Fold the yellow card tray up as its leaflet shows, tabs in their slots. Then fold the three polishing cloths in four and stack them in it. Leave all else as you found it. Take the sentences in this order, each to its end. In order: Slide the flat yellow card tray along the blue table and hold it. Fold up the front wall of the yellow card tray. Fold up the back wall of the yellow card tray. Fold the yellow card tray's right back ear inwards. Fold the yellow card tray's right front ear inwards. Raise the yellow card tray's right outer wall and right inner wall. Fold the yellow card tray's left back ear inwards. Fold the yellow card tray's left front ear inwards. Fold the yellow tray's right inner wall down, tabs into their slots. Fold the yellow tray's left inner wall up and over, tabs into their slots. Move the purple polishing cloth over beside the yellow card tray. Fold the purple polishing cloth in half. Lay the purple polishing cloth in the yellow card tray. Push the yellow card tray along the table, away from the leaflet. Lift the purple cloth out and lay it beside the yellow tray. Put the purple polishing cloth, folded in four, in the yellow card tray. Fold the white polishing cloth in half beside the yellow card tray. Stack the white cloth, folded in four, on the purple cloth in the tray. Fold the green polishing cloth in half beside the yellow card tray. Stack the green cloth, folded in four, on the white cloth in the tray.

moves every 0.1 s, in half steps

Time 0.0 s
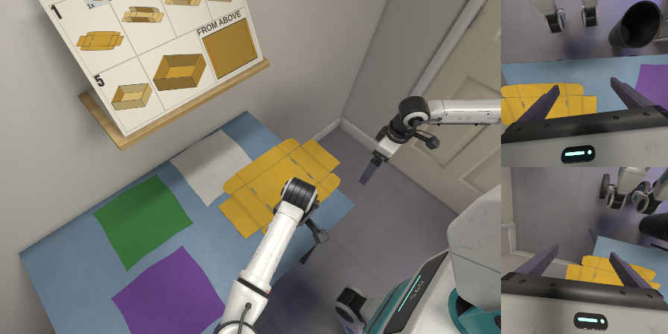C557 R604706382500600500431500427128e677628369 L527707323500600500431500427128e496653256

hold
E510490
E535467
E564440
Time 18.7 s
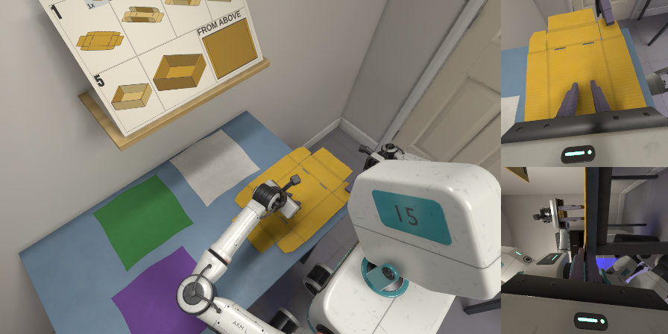C557 R592742380426500433513598486005e684713370 L543741371544582538565500424031e472694284

R499490502477500481500e501500498
R498490503477500481500e502500497
R498488503477500481500e500500500
R496488502477500481500e500500500
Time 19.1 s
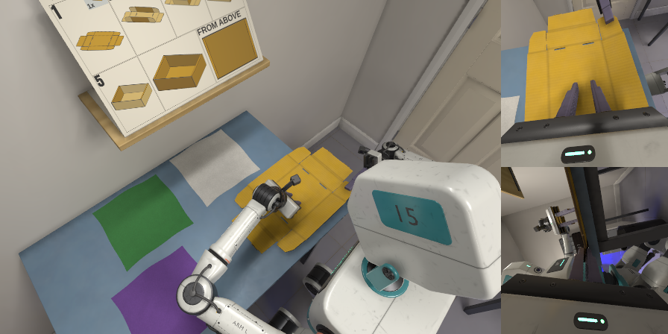C557 R592740381426501433528591470006e685713370 L543741371544582538565500424031e472694284

R496490502477500481500e499504497
R495490504476502482500e498504499
R495490504476502482500e499500502
R494492506477500481500e499504502
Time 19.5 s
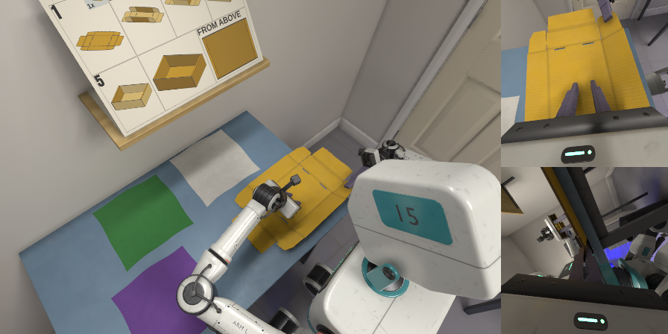C557 R591738381426501433541580456006e684713370 L543741371544582538565500424031e472694284

R494492506477500481500e499502502
R494492506476502482500
R494492506474502481500
R493492507475502479500e498500503
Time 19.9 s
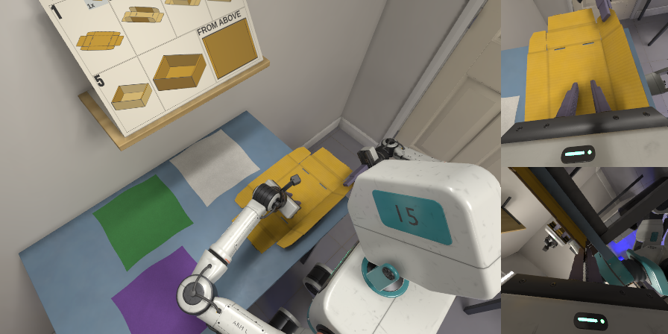C557 R590736382426500433552564443006e684712371 L543741371544582538565500424031e472694284

R493492507477502481500e497506501
R493494507477502481500e498494506
R493494507477502481500e498486511
R492496509477502481500e497492508
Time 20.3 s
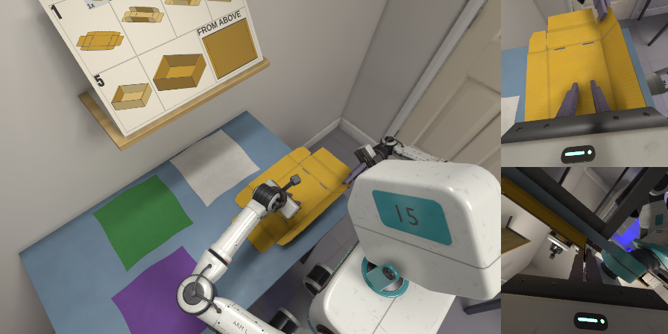C557 R589735384426500433560545434006e683711373 L543741371544582538565500424031e472694284

R492496509477502481500e497500505
R492498509477502481500e497500505
R492498509477502481500e497492508
R492498509477502481500e496490510
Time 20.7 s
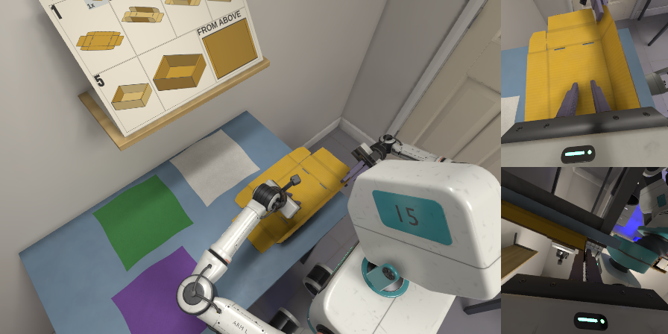C557 R588734385426500433565524428006e682710375 L543741371544582538565500424031e472694284

R492500509477502481500e496490510
R492500509478502479500e497500505
R492502509476502478500e497500505
R492502509477502481500e495494508
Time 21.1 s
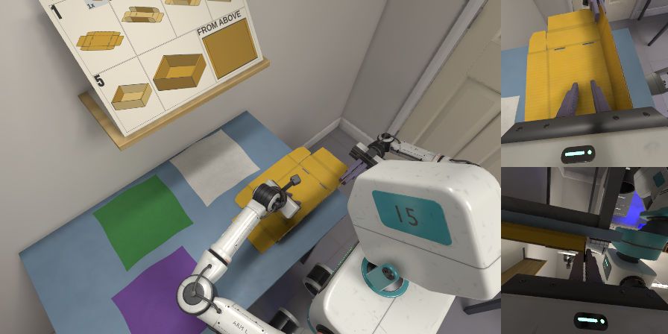C557 R586734387426500433567501426005e681709377 L543741371544582538565500424031e472694284

R492502509477502481500
R492504509478502479500
R492504509478502479500
R491504511478502479500
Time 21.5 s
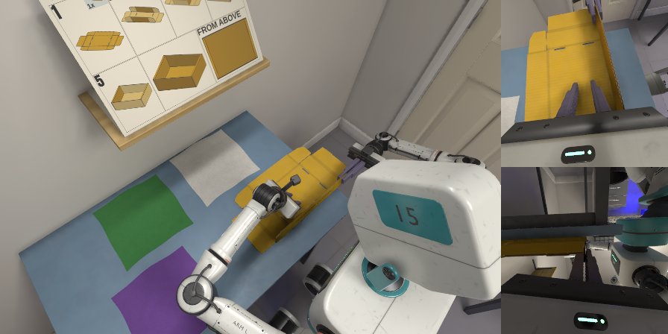C557 R585734388426500433566478428005e680705380 L543741371544582538565500424031e472694284

R492506509478502479500
R493506507480502483500e497496505
R494506506484502485500e495508504
R494506506489502488500
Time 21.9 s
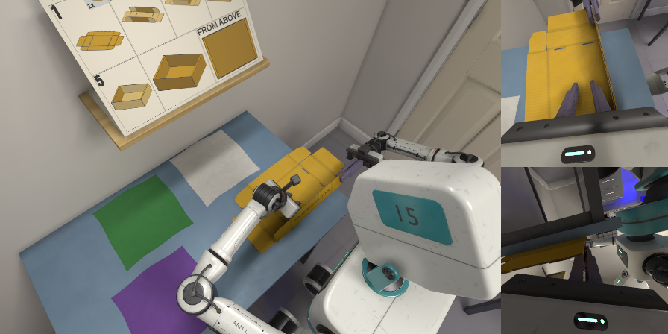C557 R584734389426499433562461432005e678704382 L543741371544582538565500424031e472694284

R497506505494502491500
R498504503
hold
hold
R500504500503500502508
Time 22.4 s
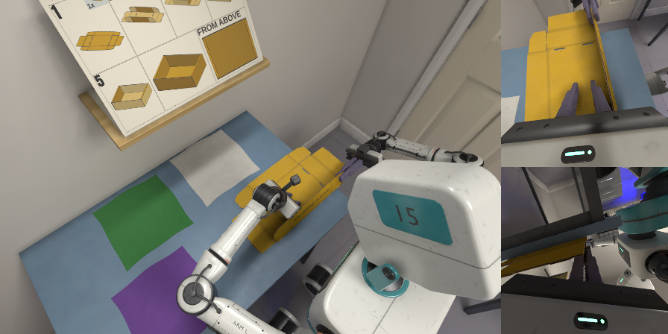C557 R583734390425500433561458432005e678703383 L543741371544582538565500424031e472694284

R500504500508500505517
R502502497515502510500
R503502495519502515527
R506500494521500518500
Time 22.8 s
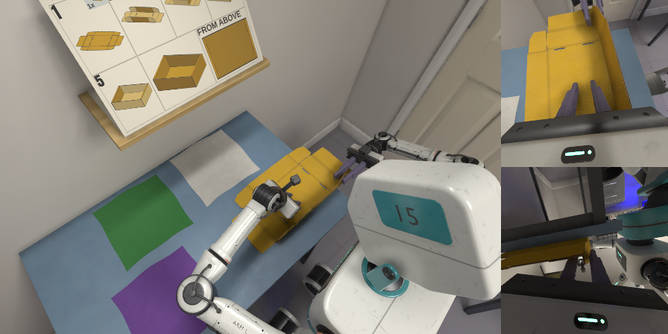C557 R584735389425500434563470429032e679706380 L543741371544582538565500424031e472694283

R506498494524500522507
R507498493524500522500
R505498492523500519500
R504498493520500517500
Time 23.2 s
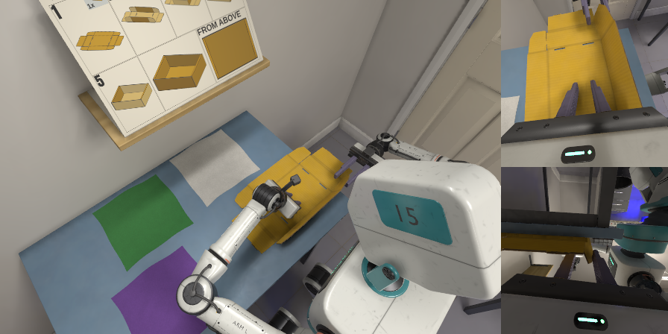C557 R585734387425501434566494425039e681711377 L543741371544582538565500424031e472694283

R505500496516500515500
R504500498513500513500
R502500497509500508500
hold
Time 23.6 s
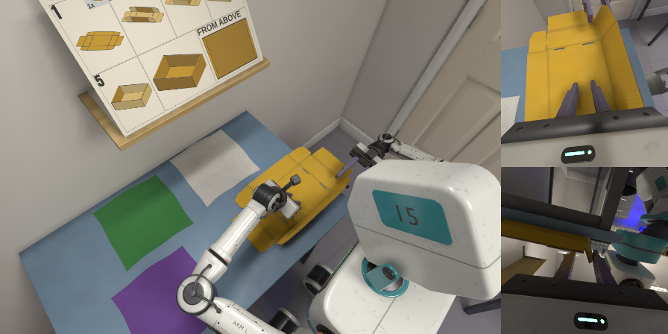C557 R586734387425501434566508425039e681713374 L543741371544582538565500424031e472694283

hold
hold
R503498499504500505496
R504494498508498510488
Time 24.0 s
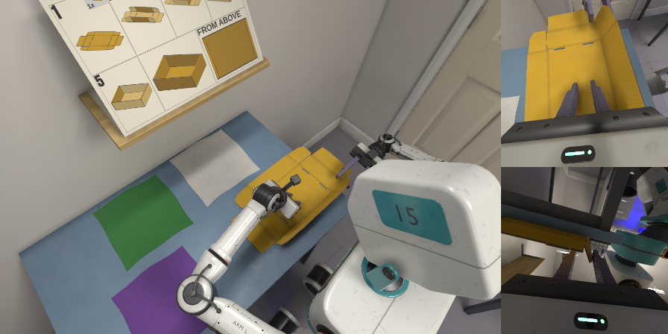C557 R587734386425500434566512426039e682714374 L543741371544582538565500424031e472694284

R506494494514498516500 L505508496
R507496493520500520476 L505504496498502499489
R508496491524500522500 L505500496
R508498491523500519488 L501498498500500500469
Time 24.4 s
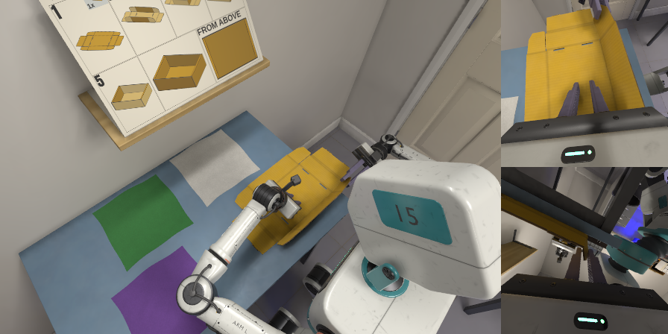C557 R588733384426500433563533430007e682718371 L543741370544582537565500424015e472694283

R508498491521500518500 L497498505499498502500
R508502491520500517500 L491500511497496501500
R506502494515500514500 L489502514
R502502497509500508500 L489502514
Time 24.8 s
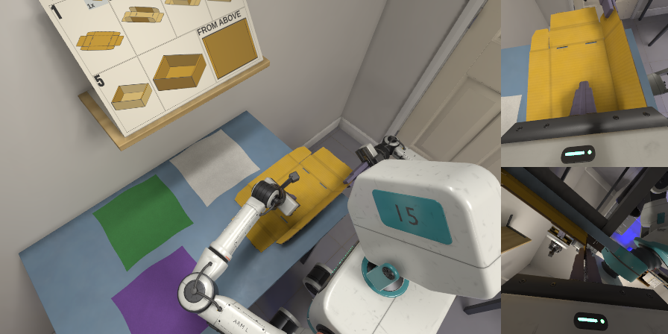C557 R590733383426500433558549435004e682722367 L542741373543582537566499425000e472694285

L495504508
L498504503
L500504500
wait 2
L499506502
L496508502502500501500
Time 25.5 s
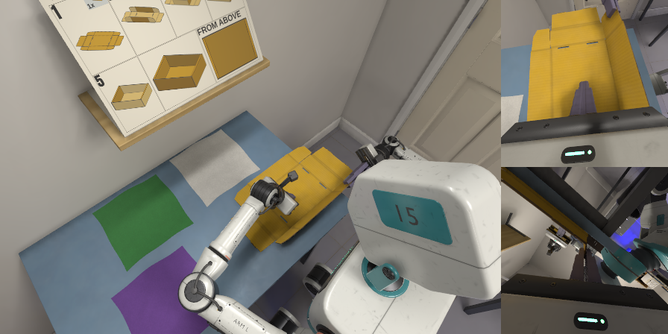C557 R590733383426500433558550436004e682722367 L541741373543582537566499425000e472694285

L495510504
L496512502502498501500
hold
hold
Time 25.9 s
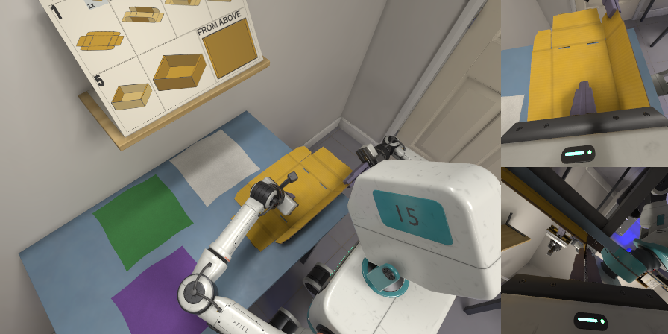C557 R590733383426500433558550435004e682722367 L541741374543581539567501425000e472694284

L496514502
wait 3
R499500502498500499500
R498500503493502496500
R496498507488502490500
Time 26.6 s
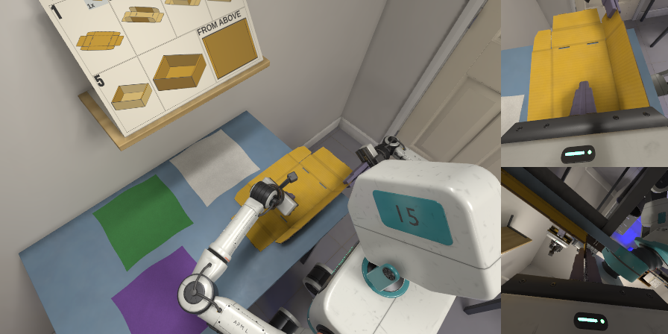C557 R589733383425500434559546433004e682722367 L541741374543581539567500425000e472695284

R495498508484502485500
R494498510480502483500
R492498512479502482500
R492498512479500482500
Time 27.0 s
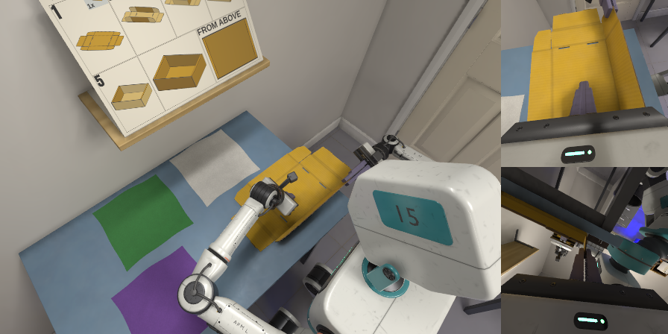C557 R588732385425500434563527427004e683718369 L541741374543581539567500425000e472695284

R491498511479500482500
R491498511479502482500
R491500511479500482500
R491500511477500481500
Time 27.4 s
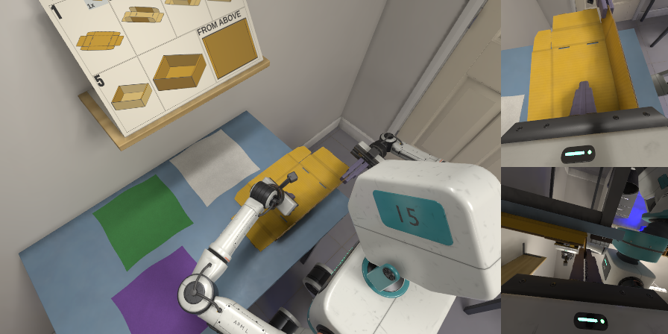C557 R586731387425499434566506425004e682714373 L541741374543581539567500425000e472695284

R491502511478500479500
R492502509480500480500
R492504509479502482500
R491504511477502481500
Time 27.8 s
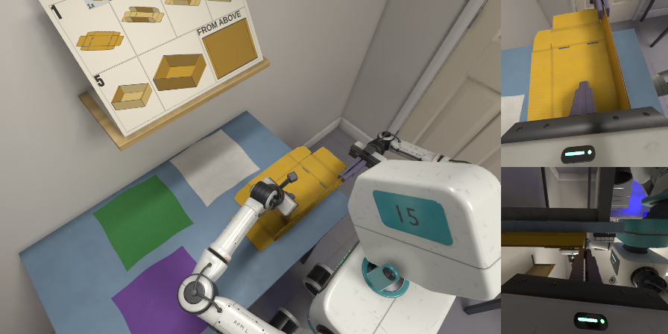C557 R585731388425499434565484426005e681710377 L541741374543581539567501425000e472695284

R491506511478500479500
R491506511480500480500
R492506512480502480500
R494506510479502482500
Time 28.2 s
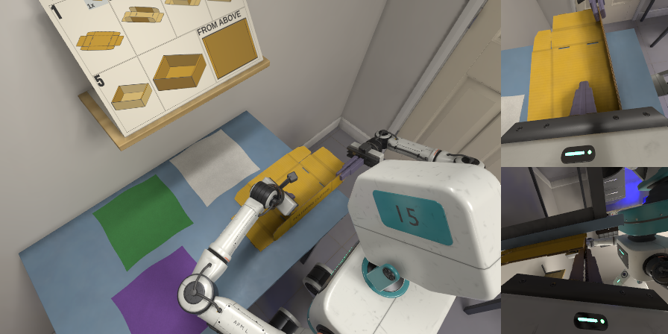C557 R583732390425499434561463430005e679705381 L541741374543581539567501425000e472695284

R494508510477500481500e490472520
R492510512478500479500
R491510511480500480500
R494510510480500480500
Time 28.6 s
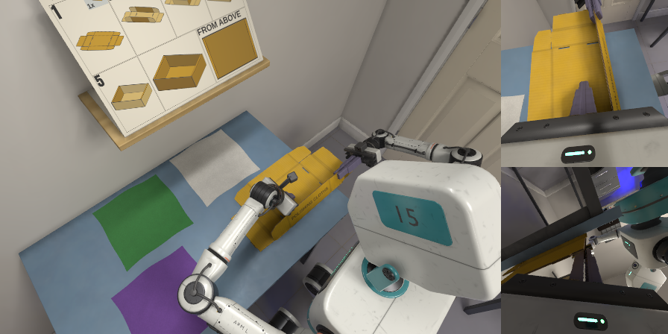C557 R582733392425499434555444438005e676700385 L541741374543581539567501425000e472695284

R494510510478502479500
R494512510478502479500
R495512508480500480500
R495514508480500480500
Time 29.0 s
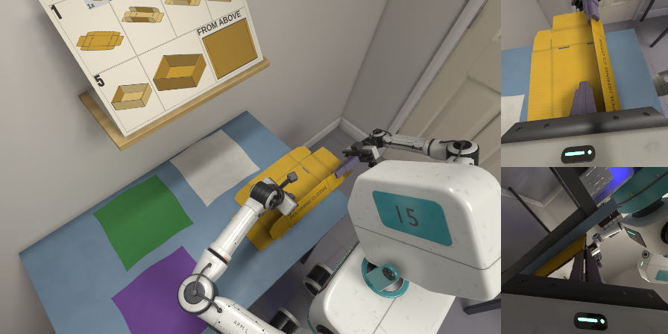C557 R580735393425499434545427449005e673695389 L541741374543581539567501425000e472695284

R495514508480500480500e471466527
R496514507481500481500e468464527
R496514507483500482500e471474519
R496516507488502485500e480484513
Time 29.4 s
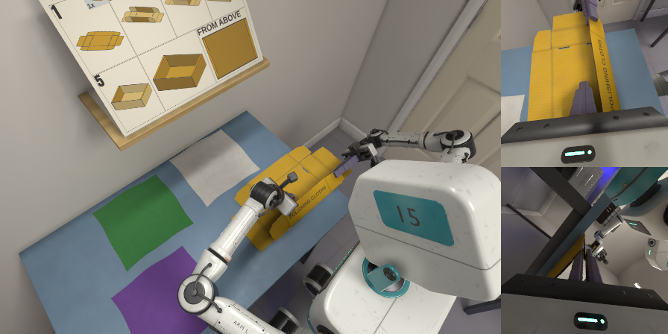C557 R580735394425498434537416461007e667688394 L541741374543581539567501425000e472694284

R496516507493502488500e487492509
R499502502502500501500e503502499
Re507506497
hold
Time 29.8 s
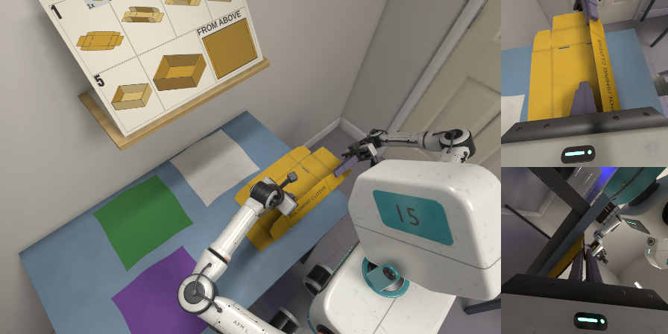C557 R580735394425497434537416461007e666688395 L541741374543581539567501425000e472695284

hold
hold
hold
R498506503511502505500
R498508503521502511500
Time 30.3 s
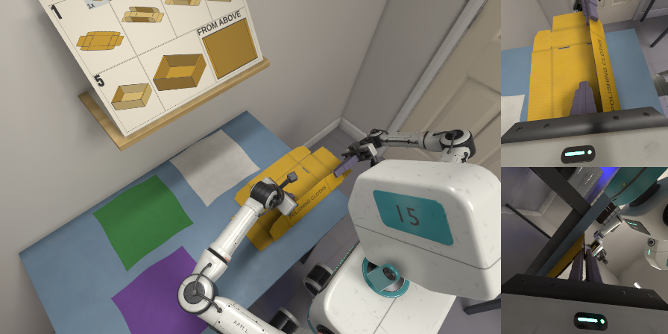C557 R580735394425498434539418458006e667689394 L541741374543581539567501425000e472694284

R500504500525502516500
R504500498527502517500
R505498496526502519500
R505496496520500517500
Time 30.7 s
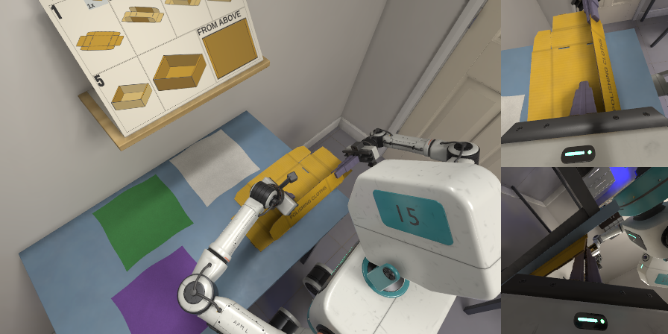C557 R581735393424501434548433444004e674697388 L541741374543581539567501425000e472695284

hold
hold
hold
R501498498507500507509
